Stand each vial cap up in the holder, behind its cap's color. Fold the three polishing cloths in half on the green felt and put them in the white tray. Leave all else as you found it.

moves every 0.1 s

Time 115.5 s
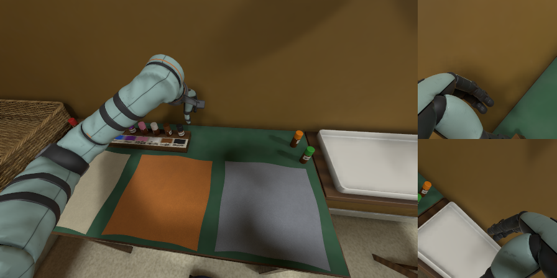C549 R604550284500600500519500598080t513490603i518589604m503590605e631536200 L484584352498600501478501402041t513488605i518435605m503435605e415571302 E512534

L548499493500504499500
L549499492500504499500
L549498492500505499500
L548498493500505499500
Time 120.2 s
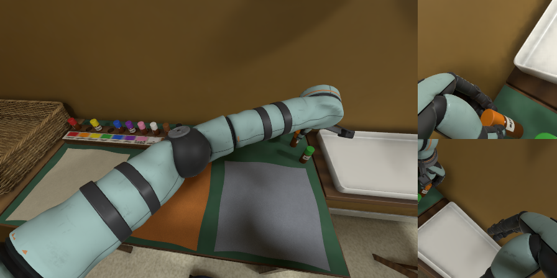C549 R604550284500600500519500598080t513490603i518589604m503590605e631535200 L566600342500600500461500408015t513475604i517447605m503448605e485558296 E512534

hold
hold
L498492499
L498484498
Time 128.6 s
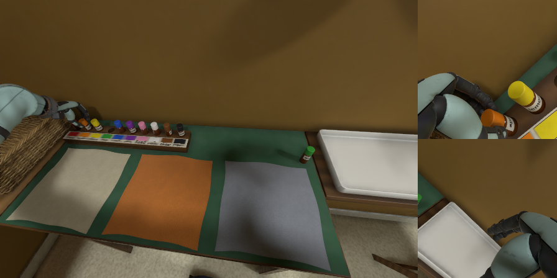C549 R604550284500600500519500598080t513490603i518589604m503590605e631536200 L378598364499600504494504400018t513477604i519446605m503446605e374563266 E512534

Lt500504500i500495500m500495500
Lt500510500i500490500m500489500
hold
Li499493500m500493500
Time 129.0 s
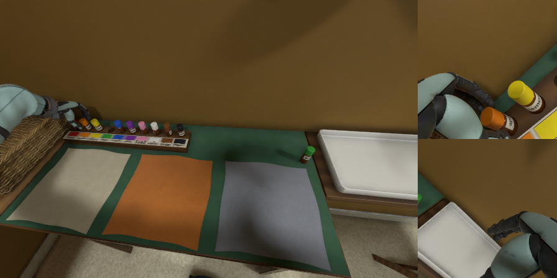C549 R604550284500600500519500598080t513490603i518589604m503590605e631535200 L378598364499600504494504400035t513485604i519437605m503437605e374563266 E512534

hold
Lt500501500
hold
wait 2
L500491499
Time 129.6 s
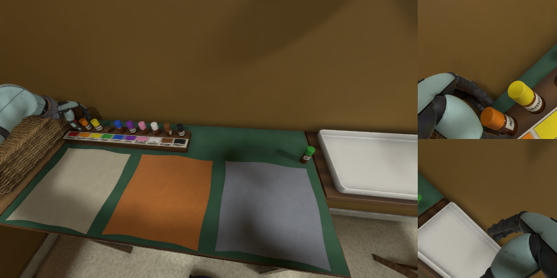C549 R604550284500600500519500598080t513490603i518589604m503590605e631535200 L378598364499600504494504400041t513487604i518434605m503434605e374563266 E512534

L500484499
L501476499
L505470498
L519473495
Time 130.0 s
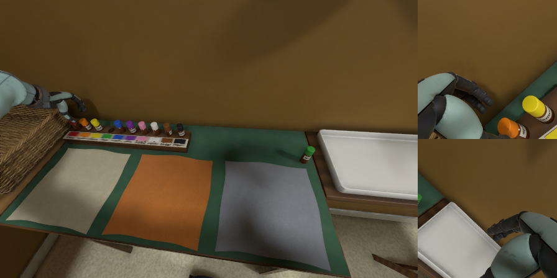C549 R604550284500600500519500598080t513490603i518589604m503590605e631535200 L380588364499600504494504400041t513487604i518434605m503434605e373558267 E512534

L533479492
L543488490
L549495489500501500500
L551498488500502500500
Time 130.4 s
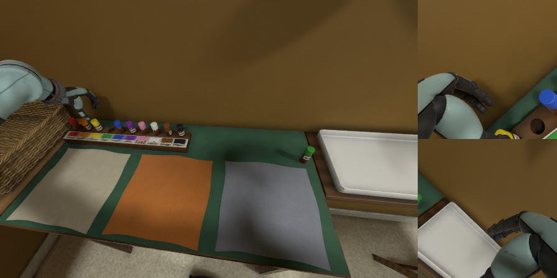C549 R604550284500600500519500598080t513490603i518589604m503590605e631535200 L399584360498600504493504400041t513487604i518434605m503434605e372554266 E512534

L551499488500503499500
L551499489499504499500
L552499489499504499500e510509517
L552498489499504499500e512511519
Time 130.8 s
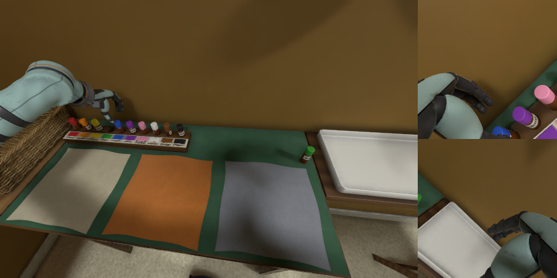C549 R604550284500600500519500598080t513490603i518589604m503590605e631535200 L422584355499600504489503401041t513487604i518434605m503434605e375555271 E512534

L551498489500504499500e515511521
L550498488500504499500e518512523
L551498488499504499500e520511525
L551499489499504500500
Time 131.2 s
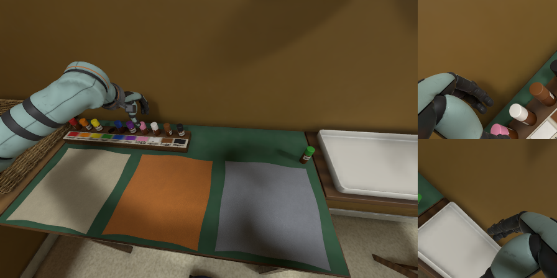C549 R604550284500600500519500598080t513490603i518589604m503590605e631535200 L445584351499600503483503401041t513487604i518434605m503434605e382559281 E512534

L551499489500504500500
L550498489500504499500
L550498489499504499500
L550498488499504500500
